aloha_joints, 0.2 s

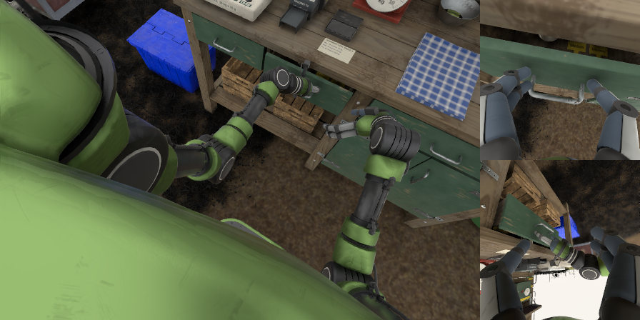R joints -14 5 114 0 -65 -127, 579 -21 227, 26 59 -77, -92 40 0, 94, tips 0 -56 145, 12 55 146, -12 55 147. L joints 0 19 71 49 -51 59, 751 167 103, 74 7 -67, 10 -100 0, 86, tips 0 52 146, 12 -51 146, -12 -52 146. Torso joints 602. Camera 78 32 873, 32 20 -93, 54 -84 0
[0.002, 0.331, 1.237, 0.854, -0.892, 1.031, 0.68, 0.000, 0.052, 0.146, 0.012, -0.051, 0.146, -0.012, -0.052, 0.146, -0.249, 0.088, 1.991, -0.008, -1.134, -2.216, 0.74, 0.000, -0.056, 0.145, 0.012, 0.055, 0.146, -0.012, 0.055, 0.147, 0.602]

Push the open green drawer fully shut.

[-0.007, 0.439, 1.071, 0.873, -0.823, 0.998, 0.71, 0.000, 0.055, 0.146, 0.012, -0.051, 0.146, -0.012, -0.052, 0.147, -0.248, 0.090, 1.987, -0.005, -1.133, -2.218, 0.75, 0.000, -0.057, 0.145, 0.012, 0.055, 0.146, -0.012, 0.055, 0.147, 0.601]
